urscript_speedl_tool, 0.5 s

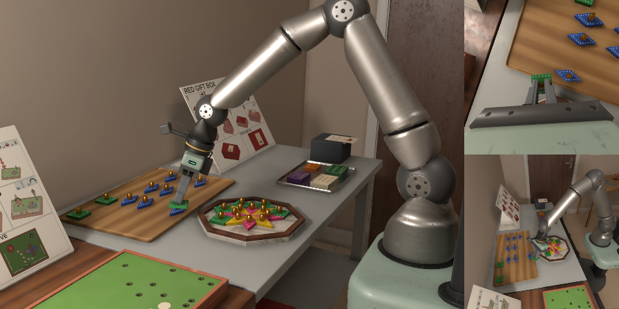R -121 452 1175, -35 94 -3, 2 4 100, 12. Camera 526, 0 28 96, 100 -1 0

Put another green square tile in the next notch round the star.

speedl(in_tool([-0.203, -0.072, -0.070, 0.18, 0.03, -0.40]), a=5)
rq_move(255)
